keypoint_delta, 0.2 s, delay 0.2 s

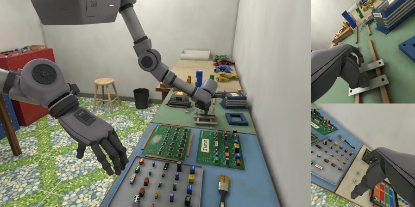R -138 316 401, 0 100 0, 96 0 -27, 96, tips 15 -12 123, 26 105 124, 5 106 125, -16 106 122, -40 102 103. L 269 521 1048, 1 100 3, -3 4 -100, 16, tips 16 -25 108, 23 -68 110, 5 -44 74, -11 -40 66, -27 -38 59. Base. Camera 1316, -1 40 92, 100 2 0

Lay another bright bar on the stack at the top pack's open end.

R500500500t500500500 L500510500501500495501499504t500500500i500500500m500500500r500500499l500500499
